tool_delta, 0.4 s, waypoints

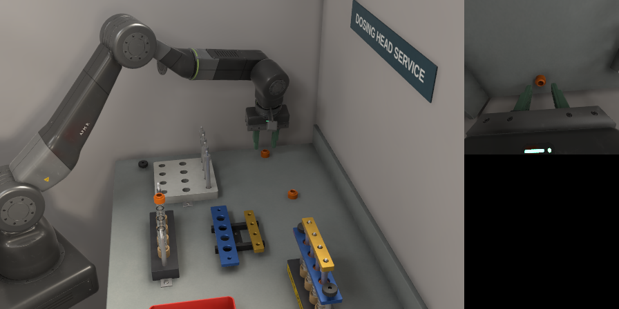R 75 768 1341, -4 97 25, -99 0 -15, 39. Camera 809, -1 51 86, 100 2 0

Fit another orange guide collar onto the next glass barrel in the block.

R509499523
